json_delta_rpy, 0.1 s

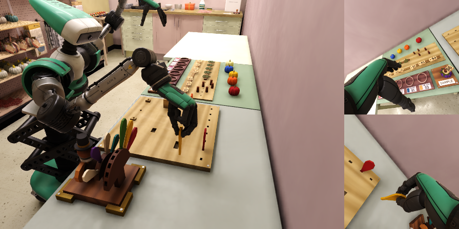R 640 -552 145, -3 -28 -96, 97 -25 4, 1, tips 15 38 124, 23 53 126, 6 54 125, -10 41 58, -22 41 53. L 519 196 312, 0 0 -100, -100 0 0, 96, tips 15 12 123, 21 -106 124, 4 -106 125, -13 -107 122, -28 -104 102. Base. Camera 602 -1051 502, 2 86 -52, 100 -1 2

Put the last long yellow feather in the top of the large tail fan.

{"right": {"position": {"x": -18.0, "y": -11.3, "z": 9.3}, "rotation": {"roll": 0.8, "pitch": -0.2, "yaw": -0.4}, "grip": 0.00}}
